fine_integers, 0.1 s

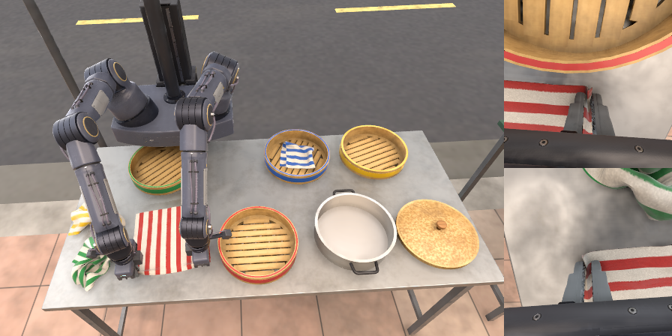R 624 -117 753, -3 -1 -100, -100 -6 3, 9. L 604 108 753, -2 0 -100, 100 6 -2, 9. Base. Camera 1113 254 1796, -65 3 -76, 7 100 -2
62423,-11702,75326,22672,-21416,-231,864,60408,10848,75326,-21454,-22711,262,938,0,0,0

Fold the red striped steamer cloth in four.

61988,-11724,75035,22644,-21407,-268,366,59966,10821,75043,-21449,-22705,285,439,-18,14,1
